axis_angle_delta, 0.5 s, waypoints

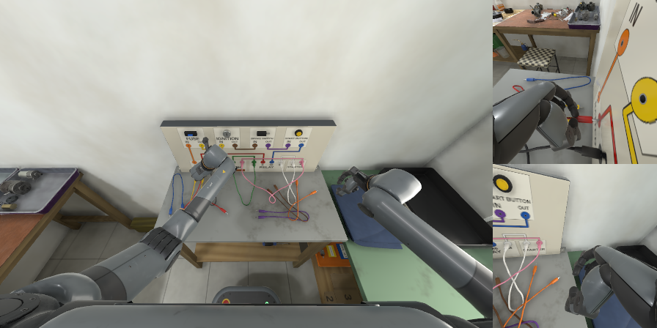R 475 -351 168, 12 35 -93, 82 -56 -11, 11, tips 18 27 107, 26 65 109, 6 44 75, -13 40 67. L 637 217 63, 55 -1 -84, 44 -85 29, 0, tips 16 -37 108, 24 -52 109, 6 -43 69, -13 -41 62. Base. Head 0 49. Camera 128 0 699, 66 0 -75, 0 -100 0

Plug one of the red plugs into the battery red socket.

right position: 0.0 0.0 0.0; gripper: 1.1; thumb: 0.0 0.0 0.0; index: 0.0 0.0 0.0; middle: 0.0 0.1 0.1; ring: 0.0 0.0 0.0
left position: 0.4 0.0 1.5; rotation: -0.04 -1.00 0.05 2.1; thumb: 0.2 -0.6 -0.2; index: 0.0 0.7 -0.4; middle: 0.0 -0.1 -0.2; ring: 0.0 0.0 -0.2
head: 0.1 0.0
